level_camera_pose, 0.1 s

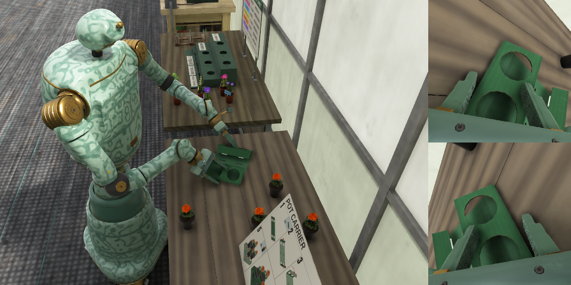R 31 1083 1114, 76 66 -2, -49 55 -68, 63. L 98 1084 1322, 64 65 -42, -1 -54 -84, 63. Base. Camera 1919, 0 63 77, 100 -1 0
R508771529576566498451555432063 L525771580564565458499446416063 B500500500

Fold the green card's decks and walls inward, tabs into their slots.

R508772531576564499450559437063 L524772580564564457503442419063
